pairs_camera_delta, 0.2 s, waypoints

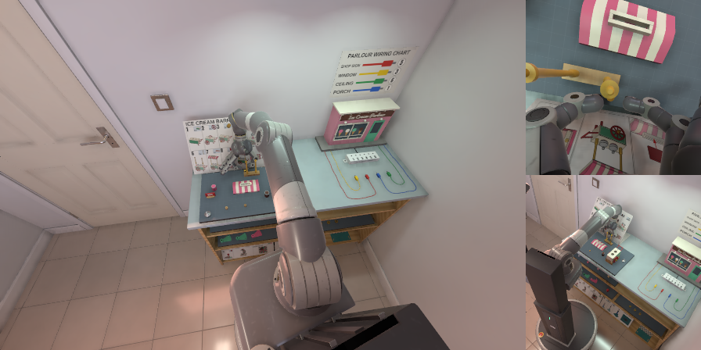R -106 -40 1093, 4 84 55, -95 20 -24, 26, tips 0 -26 158, 30 124 157, 0 23 160, -30 125 157. Base. Head -21 52. Camera 882, 0 -62 -78

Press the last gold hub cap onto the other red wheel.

position x=+1 y=+10 z=+13 rotation rx=-0.1 ry=-0.1 rz=+0.1 grip=+1 thumb thumb_x=+0 thumb_y=+0 thumb_z=+0 index index_x=+0 index_y=-1 index_z=+1 middle middle_x=+0 middle_y=+0 middle_z=+0 ring ring_x=+0 ring_y=+0 ring_z=+0 | base forward=+0 left=+0 turn_left=+0.0 | head pan=+0.9 tilt=+0.1
